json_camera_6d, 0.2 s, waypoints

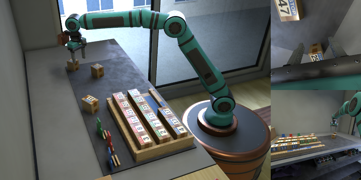R -337 -187 1586, 0 83 56, -58 46 -67, 66. Camera 852, 0 -83 -56
{"arm": {"position": [-0.337, -0.187, 1.586], "rotation": [0.812, 0.328, -0.483, -0.584, 0.456, -0.671], "gripper": 0.066}}

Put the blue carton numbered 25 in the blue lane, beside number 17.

{"arm": {"position": [-0.381, -0.209, 1.622], "rotation": [0.838, 0.309, -0.450, -0.546, 0.470, -0.694], "gripper": 0.066}}
